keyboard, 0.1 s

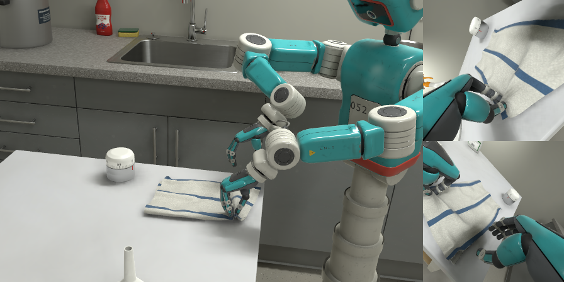R 89 478 889, -5 97 -22, -100 -5 4, 30, tips 10 11 82, 14 51 82, 2 51 82, -8 51 80, -19 52 72. L 59 513 763, -6 99 -13, 97 3 -22, 0, tips 9 -20 81, 12 -30 81, 5 -29 83, -9 -28 80, -17 -30 72. Camera 1452, 2 43 90, 100 -4 0

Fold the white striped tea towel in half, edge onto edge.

R> f2 s4 i1 L> i1 e1 j4
